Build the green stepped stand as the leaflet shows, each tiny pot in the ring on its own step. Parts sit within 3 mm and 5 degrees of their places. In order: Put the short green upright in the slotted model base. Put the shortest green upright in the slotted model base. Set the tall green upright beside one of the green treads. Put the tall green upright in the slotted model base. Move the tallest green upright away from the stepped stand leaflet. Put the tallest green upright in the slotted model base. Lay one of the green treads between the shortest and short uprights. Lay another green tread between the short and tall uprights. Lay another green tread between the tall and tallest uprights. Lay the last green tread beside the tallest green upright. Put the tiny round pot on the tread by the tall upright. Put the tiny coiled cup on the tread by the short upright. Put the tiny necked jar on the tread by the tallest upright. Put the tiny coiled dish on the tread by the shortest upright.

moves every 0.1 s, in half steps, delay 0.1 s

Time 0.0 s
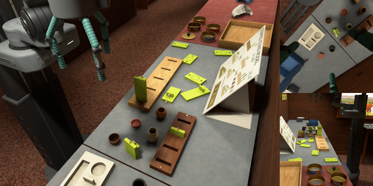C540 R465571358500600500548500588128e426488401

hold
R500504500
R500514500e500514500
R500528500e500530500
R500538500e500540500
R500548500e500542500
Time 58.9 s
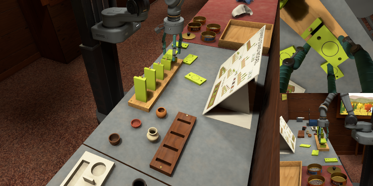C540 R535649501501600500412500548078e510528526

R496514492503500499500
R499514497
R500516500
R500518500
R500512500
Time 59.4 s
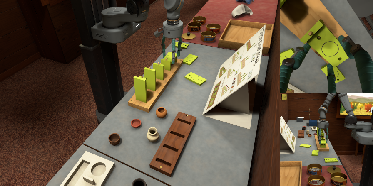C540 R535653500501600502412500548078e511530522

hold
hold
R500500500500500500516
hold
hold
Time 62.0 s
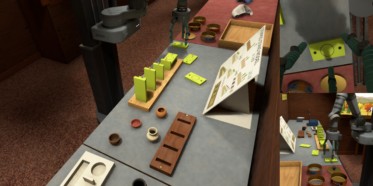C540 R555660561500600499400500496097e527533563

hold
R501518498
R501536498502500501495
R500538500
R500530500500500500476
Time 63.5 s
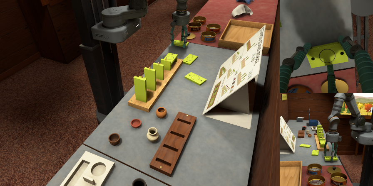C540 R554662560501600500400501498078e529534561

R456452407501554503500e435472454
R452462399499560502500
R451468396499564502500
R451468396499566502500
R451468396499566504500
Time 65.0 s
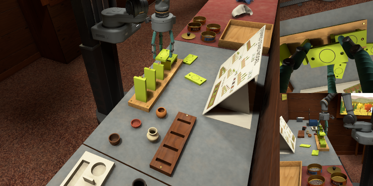C540 R519638483501600501497499600078e498526523

R499508502
hold
hold
R499506496
R498512493498500499500
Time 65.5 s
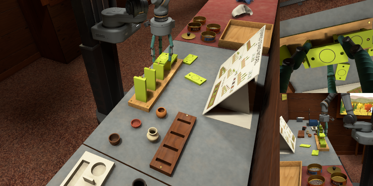C540 R519641483501600500497500600078e499526521

R498512493
R499512497
R500516500
R500518500
R500512500
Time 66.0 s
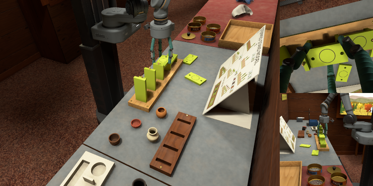C540 R519645482501600499497501600078e500528518

hold
hold
R500502500500500500516
hold
hold
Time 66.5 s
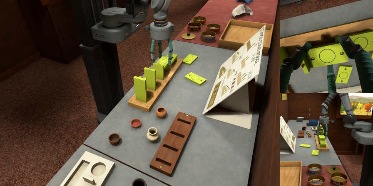C540 R519646482501600499497501600079e501528517

hold
hold
hold
R500494500
R502472501
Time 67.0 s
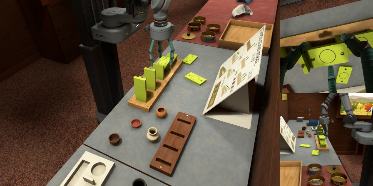C540 R519647482501600499497501600094e501528517

R511450506499496502500
R541450529499484502500
R573464553500468500503e522496552
R592488565502456501500
R599506570502452501500
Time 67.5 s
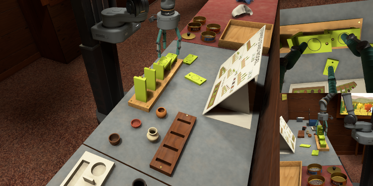C540 R530636489501600499481501598097e501526527

R599516568500450500500
R599520568500450500500
R597530569500450500500
R592542565501450498500
R577562554503454499500
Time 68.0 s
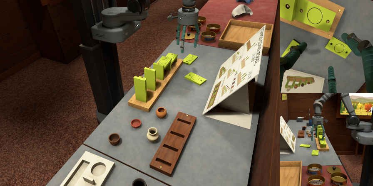C540 R556642508499600499438500579097e516530533

R558578541503460499500
R535574522501476496500
R514558509499490496500
R502532501
R500510500501500498500
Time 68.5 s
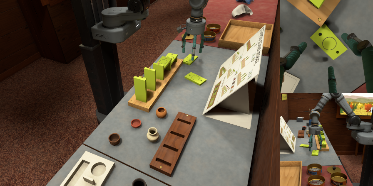C540 R566659516500600500421500561097e532539533

hold
hold
R501518498
R501536498500500500495
R500538500
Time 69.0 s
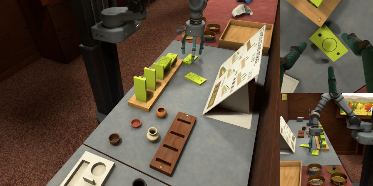C540 R566662516500600500421500562097e534540532

R500530500500500500475
R498516499
R500504500
hold
hold
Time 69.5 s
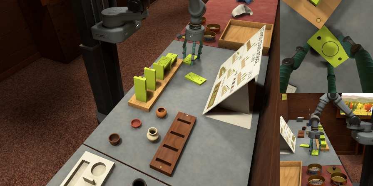C540 R566668516500600500421500562079e537544530

R500500500500500500492
R500496500
R498472499
R497444497500500500504
R489414488500498500500
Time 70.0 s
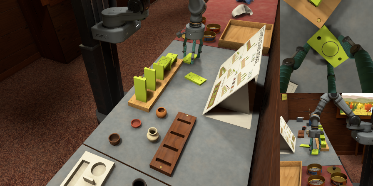C540 R566663516500600500421500562078e536543531

R477398475502494501500
R459400458502494501500
R446410443502494501500
R435428431499494502500e433474485
R427444422499494502500e441482480
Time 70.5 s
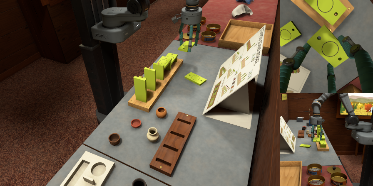C540 R557638506502600500418501558078e518530531

R421460416499494502500e448486472
R416472412499492502500
R416480412499492502500
R416482412499494502500
R416484412499494502500
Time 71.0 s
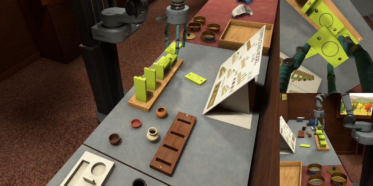C540 R535629483501600500414501552078e503526523

R417488414499494502500
R421498418497494501500
R429512425
R452530450
R479540476500498500500
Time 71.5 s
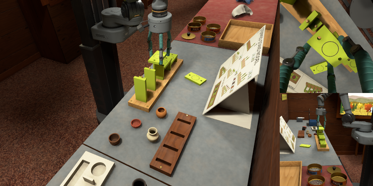C540 R515629461501600500412501548078e493527510

R496528494
R500508500497500501500
hold
hold
R498506495
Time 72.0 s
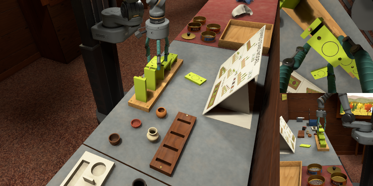C540 R513634459500600499412501547078e493528505

R495510490
R494512492
R499512497498502499500
R500516500
R500518500
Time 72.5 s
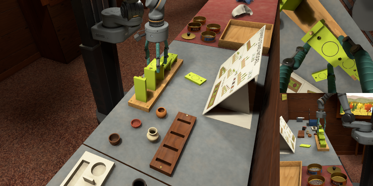C540 R512637458501600499412501548078e494529503

R500514500
hold
hold
R500502500498500499516
hold
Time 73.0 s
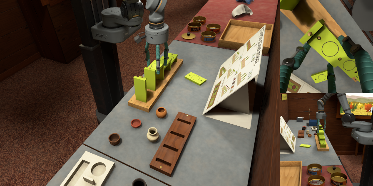C540 R512639458500600499412501548078e494529502

hold
hold
hold
hold
R500496500
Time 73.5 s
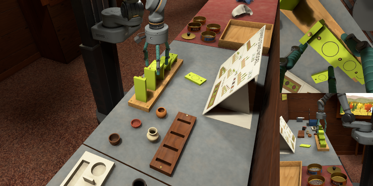C540 R512639458501600498412501548094e494529502

R502474501
R508454501500498500500
R542458508502496501500
R578476514502494501503
R602502518502492501500
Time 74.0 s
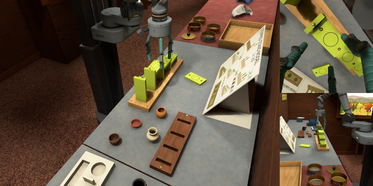C540 R518631459501600499411501546094e494528505

R607522520500490500500
R607532520500488500500
R605538519501488498500
R600550517501490498500
R590562516499490497500
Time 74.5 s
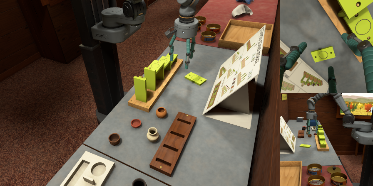C540 R547638464500600500407500538097e511535504

R572576512499490497500
R550584509499492497500
R527572503499494497500
R510552501
R502528501
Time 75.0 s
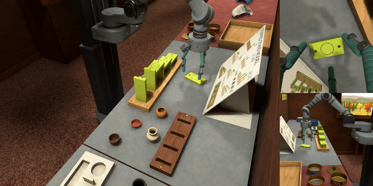C540 R561657467499600500405500531097e526547499

hold
hold
hold
R500518500
R500536500500500500495
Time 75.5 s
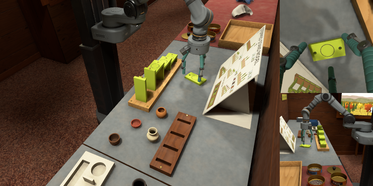C540 R561660467501600499405501531097e527548499

R498538499
R498530499501500498475
R498516499
R500504500
hold
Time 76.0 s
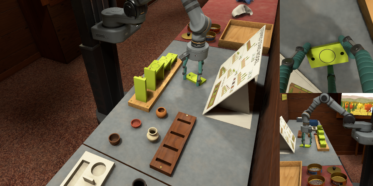C540 R561668467501600500405501531079e529552496

hold
R500500500500500500492
R500496500
R498472499500502500504
R493442496500508500500e480470521
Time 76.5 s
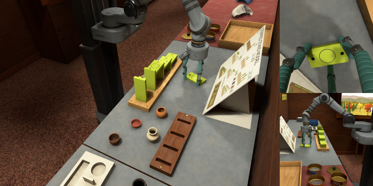C540 R561667467501600500405501531078e529552496

R472416488500522500500
R450404481499538502500
R428408471501550503500
R412420466502556501500
R401434462502558501500
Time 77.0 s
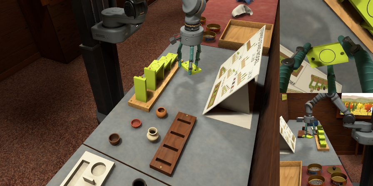C540 R549644462501600499419502559078e518540501

R395444460501558503500
R394450457501558503500
R392452457502558501500
R392452457502558501500
R392452457501556503500
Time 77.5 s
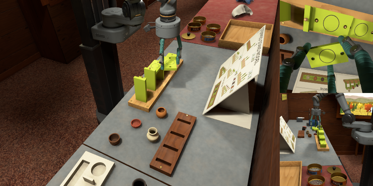C540 R521629451501600499461501592078e500532501

R394462457501550503500
R402478460502542501500
R431506472500526500500
R464530488499510502500
R491528497
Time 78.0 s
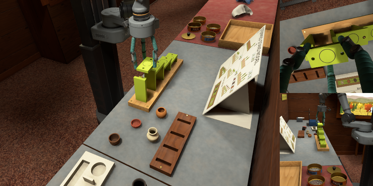C540 R497624441501600500497500600078e487530496

hold
hold
hold
R499506496499500497500
R497514490
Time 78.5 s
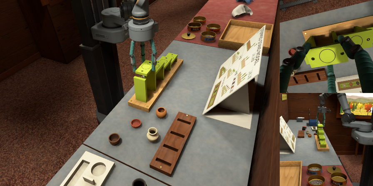C540 R497626441500600499497501600078e487531495

R496516492499500497500
R497514497
R500516500
R502518501
R500514500
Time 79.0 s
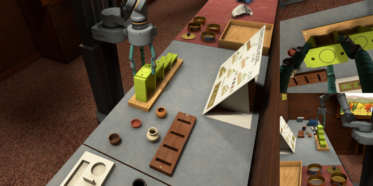C540 R496631440502600499497501600078e486532493

hold
R500504500
hold
R500504500500500500516
hold
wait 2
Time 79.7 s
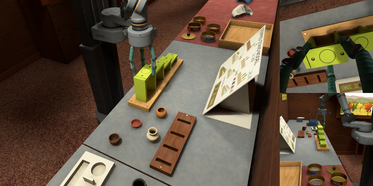C540 R496632440502600499497501600082e487532493

hold
hold
R500494500
R503470497
R506446487500498500489
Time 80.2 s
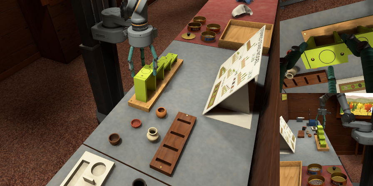C540 R496632440502600499497501600094e487532493

R523448451499492502500
R543466413500488500481
R554496392502484501500
R553522389502482501483
R546556404500482500500
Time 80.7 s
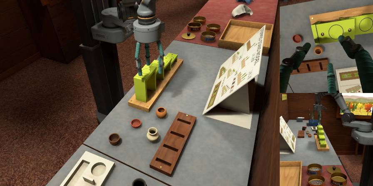C540 R504622424501600499489501599075e489539481

R537588424498484499495
R526610448498484499500
R517614470498484499500
R507594486497490497500
R502566494497496497500
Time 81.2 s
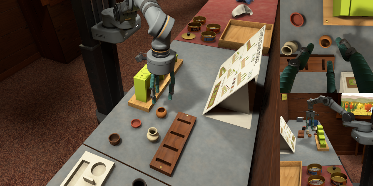C540 R513645407500600501474499597063e494561461

R501536498498498499500
hold
hold
hold
R498516499
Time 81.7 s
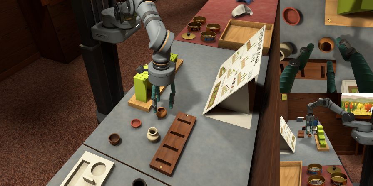C540 R514654406500600500472500596063e495565460

R498534499e507520498
R501544498
R503542499500500500495
R500536500
R500528500500500500480
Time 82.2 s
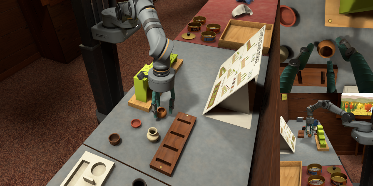C540 R514662406500600500472500596063e496569459

R500516500
hold
hold
R500496500
R500472500
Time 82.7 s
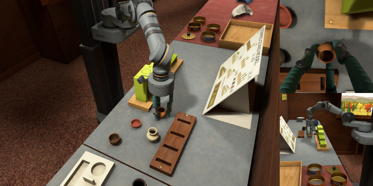C540 R513666406500600500472500596046e496572458

R501442503500502500500
R498412512500506500500
R499396523500512500500
R499390540500514500500
R498396556502516501500
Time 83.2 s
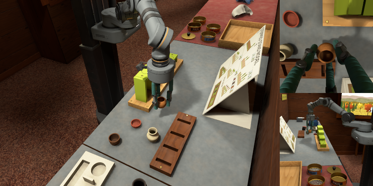C540 R513649408501600500476501597045e495561463

R495408575502518501500
R495420589502516501500
R495434602502516501500
R494448608504516501500
R493462614503516503500
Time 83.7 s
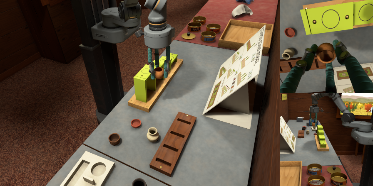C540 R512625428501600499491502600045e493538484

R492478616503516503500
R494512608502516501500
R497544590502512501500
R496556554504508501500
R497550520
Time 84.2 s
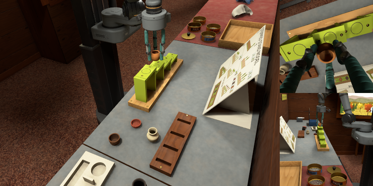C540 R510624457501600498505502600045e493527509

R499532504
hold
hold
hold
R500506500
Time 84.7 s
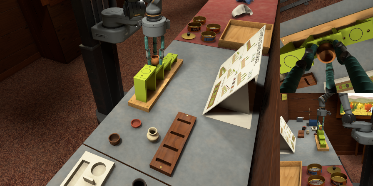C540 R510631459501600500507500600045e494528508

R500514500
R499516502e510508497
R499514502
hold
hold
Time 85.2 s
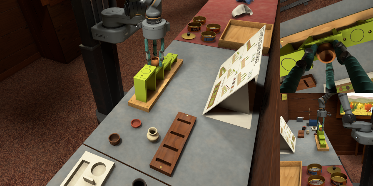C540 R510634460501600500507500600045e495529507

hold
hold
R500500500500500500513
hold
hold
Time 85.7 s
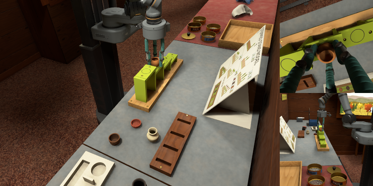C540 R510634459501600500507500600046e495529507

hold
hold
hold
R500496500
R500474500
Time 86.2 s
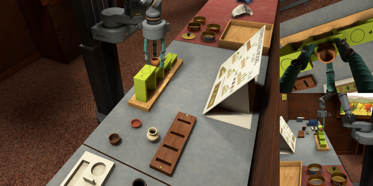C540 R510634459501600500507500600059e495529507

R500446500500500500503
R500420500
R500408500
R500422500
R500444500
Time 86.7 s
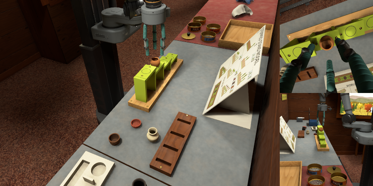C540 R510616459501600499507501600059e492526513

R500472500
R500492500
hold
hold
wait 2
B500496500
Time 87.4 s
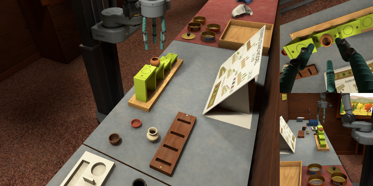C540 R510611459501600500507500600062e491526514

B500487500
B500474500
B500461500
B500450499
B500443499
